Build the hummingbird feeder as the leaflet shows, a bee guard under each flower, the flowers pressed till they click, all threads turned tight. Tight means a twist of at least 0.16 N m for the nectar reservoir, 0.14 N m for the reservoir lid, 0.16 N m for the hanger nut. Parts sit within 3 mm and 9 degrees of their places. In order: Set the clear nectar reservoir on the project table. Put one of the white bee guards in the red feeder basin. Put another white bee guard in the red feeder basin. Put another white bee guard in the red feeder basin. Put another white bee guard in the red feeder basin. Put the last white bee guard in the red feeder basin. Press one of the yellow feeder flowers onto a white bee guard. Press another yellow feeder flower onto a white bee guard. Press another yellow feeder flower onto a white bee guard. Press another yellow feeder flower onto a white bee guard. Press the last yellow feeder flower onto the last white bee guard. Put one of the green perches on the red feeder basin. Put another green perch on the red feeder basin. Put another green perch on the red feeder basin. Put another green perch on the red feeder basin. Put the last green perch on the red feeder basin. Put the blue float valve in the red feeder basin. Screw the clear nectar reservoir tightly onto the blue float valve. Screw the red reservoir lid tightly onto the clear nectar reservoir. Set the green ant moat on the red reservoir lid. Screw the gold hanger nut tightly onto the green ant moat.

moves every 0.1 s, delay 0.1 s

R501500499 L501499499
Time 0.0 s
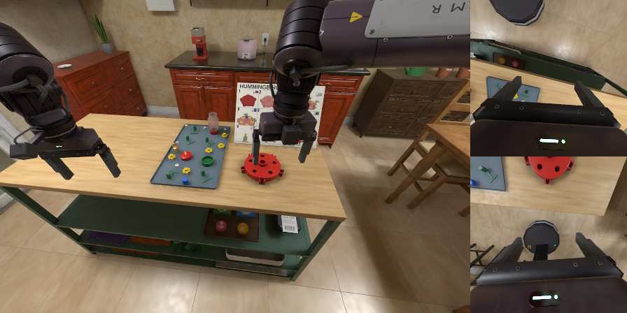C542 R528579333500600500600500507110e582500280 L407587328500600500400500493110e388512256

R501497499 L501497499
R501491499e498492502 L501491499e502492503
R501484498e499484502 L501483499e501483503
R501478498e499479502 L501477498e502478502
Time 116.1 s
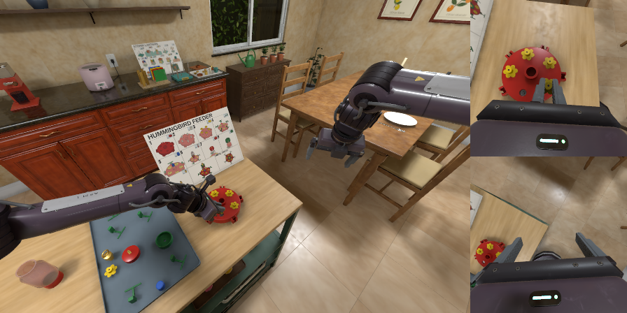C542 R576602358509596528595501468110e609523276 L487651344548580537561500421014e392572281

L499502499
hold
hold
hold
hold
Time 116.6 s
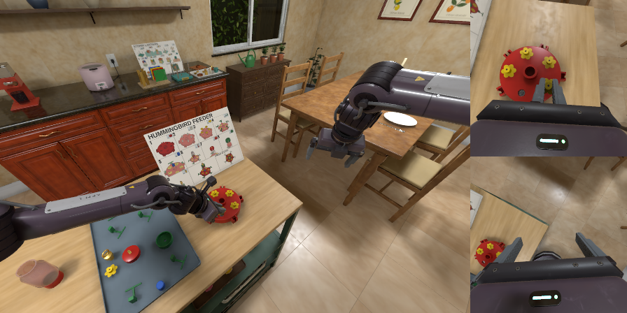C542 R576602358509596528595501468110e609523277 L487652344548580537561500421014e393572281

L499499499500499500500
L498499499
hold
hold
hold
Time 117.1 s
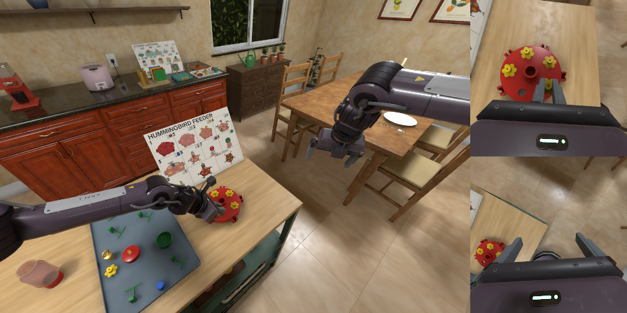C542 R576602358509596528595501468110e609523277 L487652344547580537562500421014e392572281

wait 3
L500501500
L500503500
L501508500500501500500
L501511499
L500512499
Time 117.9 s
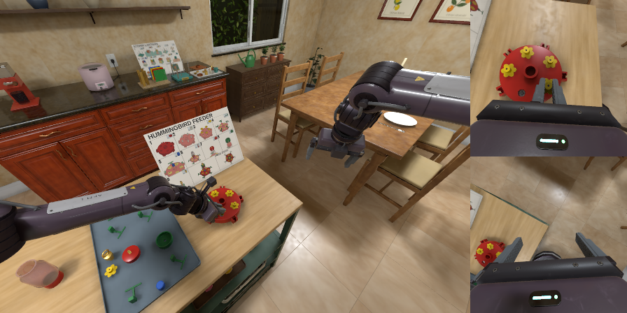C542 R576602358509596528595501468110e609523277 L487654345547580537561500421014e393573281

L499511500
L501511500
L501512500
L501514499500500500500
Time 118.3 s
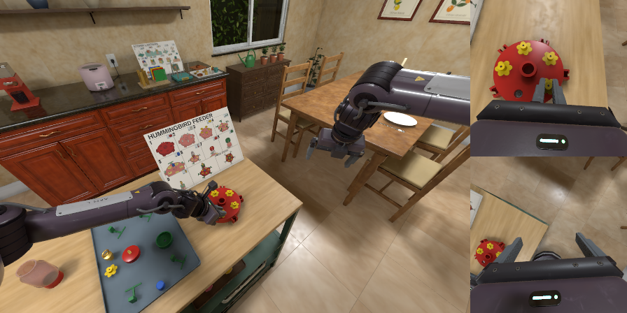C542 R576602358509596528595501468110e609523277 L488659345548580537561500421014e395576282

L501517500
L501518500
hold
L499518498
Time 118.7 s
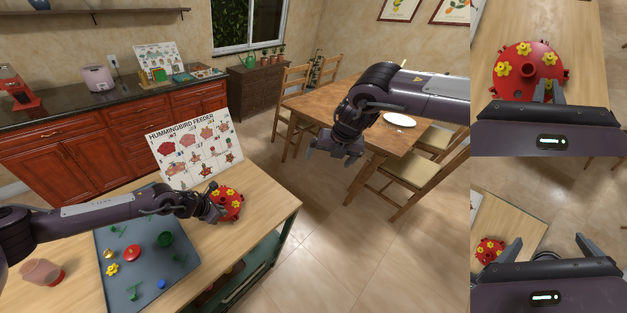C541 R576602359509596528595501468110e609524279 L489660348549578538561500421014e396577284

L499517498
L499515498
L498512497
L497506496
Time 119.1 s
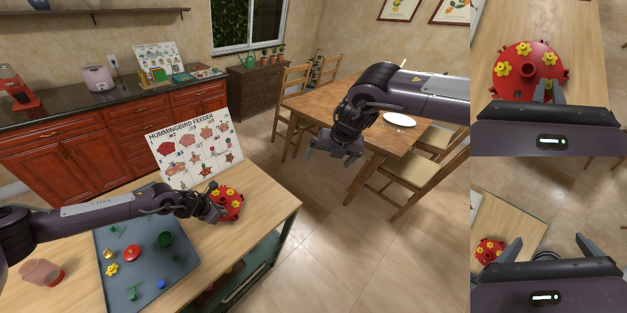C541 R576602359509596528595501468110e609524279 L488659348549578538561500421014e395577283

L496500496
L496497495
L497494495
hold
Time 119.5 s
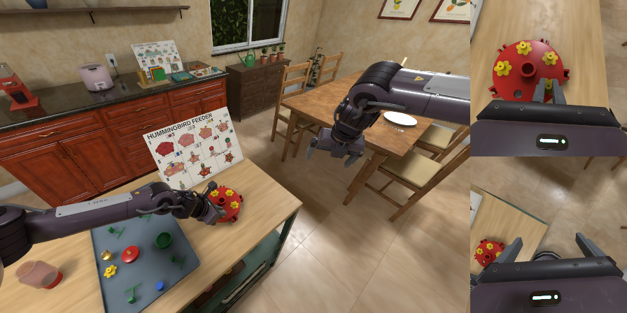C542 R576602358509596528595501468110e609523276 L487659345548580537561500421014e394576281

hold
hold
hold
L499499500
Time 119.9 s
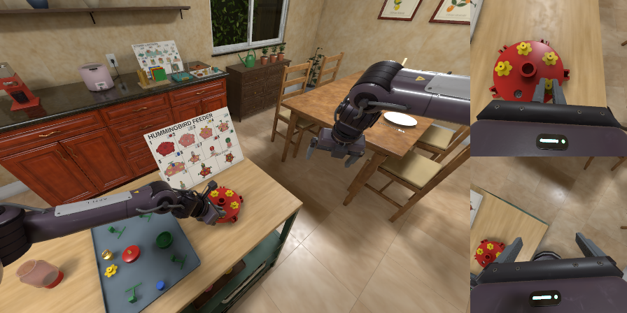C542 R576601358509596528595501468110e609523276 L487658345548580536561499421014e394575281

hold
L499501499
L499501499501500500511
hold
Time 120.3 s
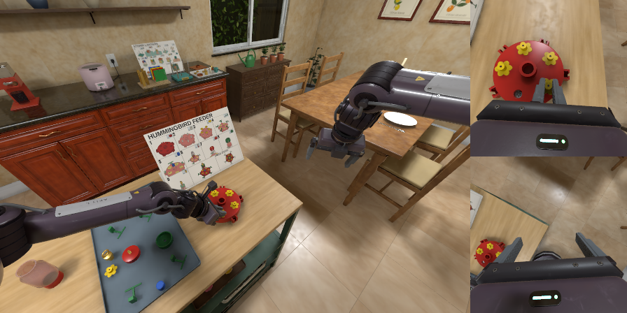C542 R576602358509596528595501468110e609523276 L487659345548580537561500421014e394576281

L499500498
hold
hold
hold
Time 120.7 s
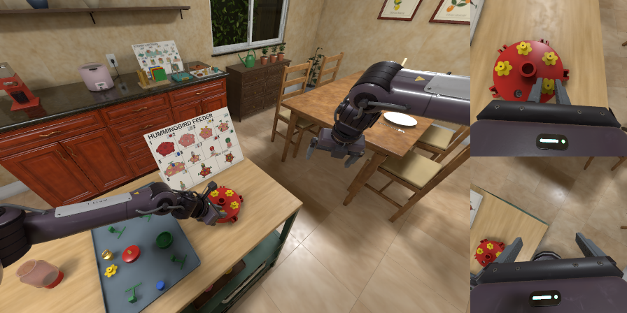C542 R576602358509596528595501468110e609523277 L487659345548580537561500421025e394576281

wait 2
L500492499
L499483499
L493478496499498501500
L486477491499496502505
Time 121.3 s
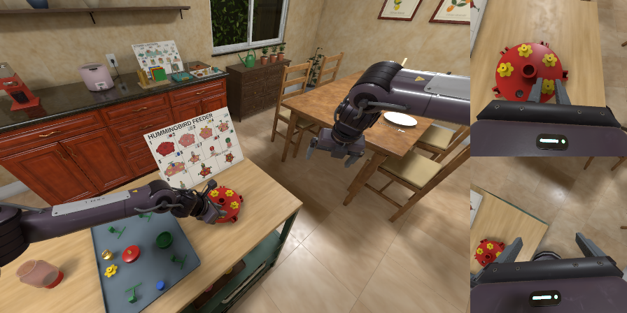C542 R576602358509596528595501468110e609523276 L487655345548580537561500421025e393574281

L473484486498493502500
L460495479496490503500
L451499474496488504500
L445500471495487505500
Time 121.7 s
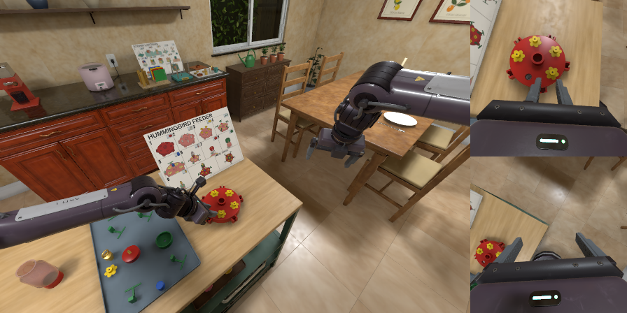C542 R576602358509596528595501468110e609523277 L475649339541583539569500428030e385570274

L442501470494486505500
L443501470494485505500e479486464
L444501469494485504500
L443501469493486504500
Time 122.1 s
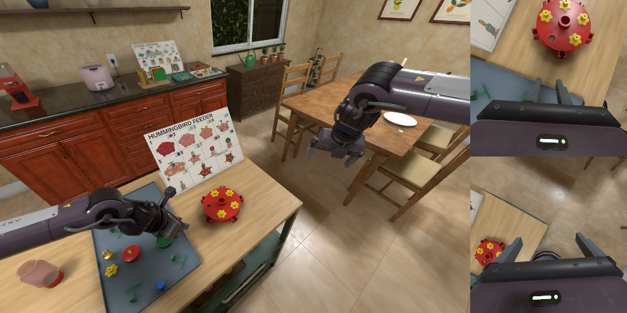C542 R576602358509596528595501468110e610523277 L451649326526588539583500444030e374565257

L443501468493486504500
L444500468493486503500
L444501468493485503500
L445501469493486502500
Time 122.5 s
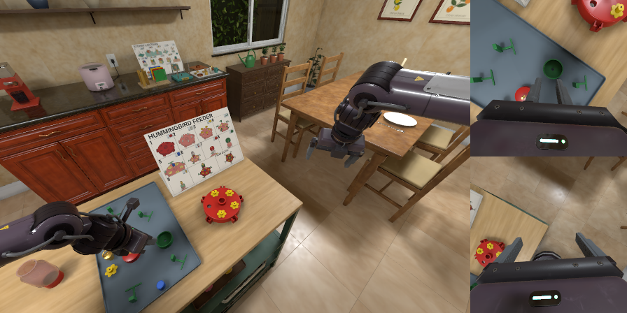C542 R576602358509596528595501468110e610523277 L425650313513593534593500464030e368559237

L450501472493487502500
L458502476494489502500
L470506483496492501500
L482509489498495501500
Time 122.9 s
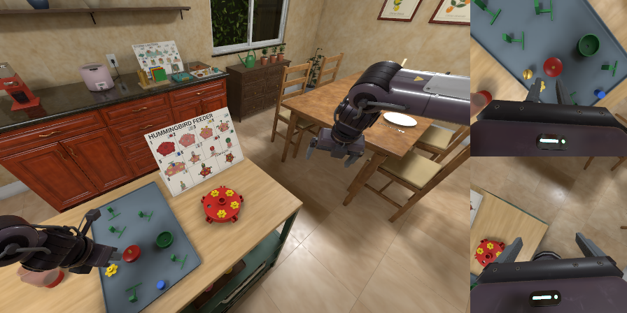C541 R576601358509596528595501468110e610523277 L403650301504596526599500483030e368554222

L493508495
L498505498
L500502499500500500500
hold
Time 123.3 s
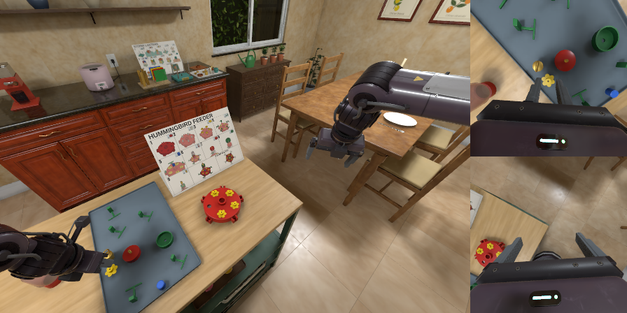C542 R576602358509596528595500468110e610523277 L398654298502597525599501488030e368554219

hold
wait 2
L502499500
hold
hold
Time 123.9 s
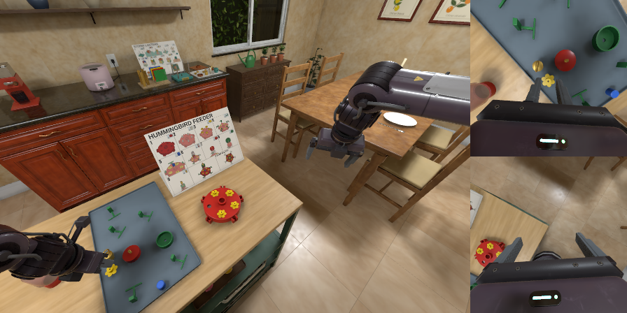C542 R576602358509596528595500468110e610523277 L398654298503597525599500488030e368554220

hold
L501502498
L501506498
L501511499
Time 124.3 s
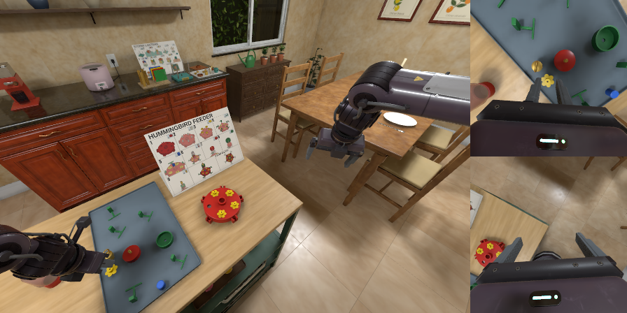C542 R576602358509596528595500468110e610523277 L399655298503597525599500488030e368554220

L500516499
L500518499
L500517498500500500480
L501512499
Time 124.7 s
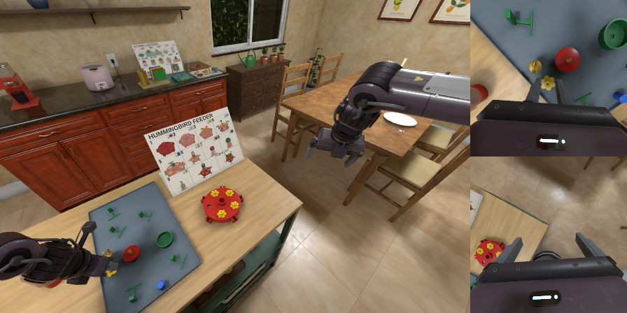C542 R576602358509596528595500468110e610523277 L399662298503597524599500488030e368555223

L501507499
hold
hold
hold
L500492499500500499495
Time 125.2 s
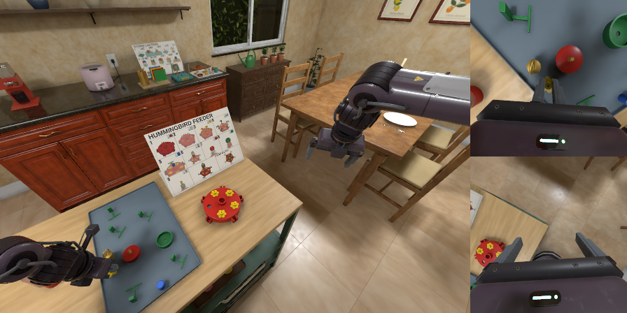C542 R576602358509596528595501468110e610523277 L399665298503597525599500488014e368556225

L501483500
L505471503
L512464508
L523470516
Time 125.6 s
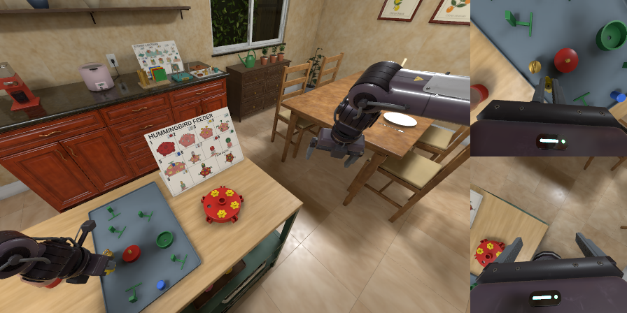C542 R576602358509596528595500468110e610523277 L400658299504597525599500488014e368555222

L533482524
L540492531e502512553
L545497535
L547498537
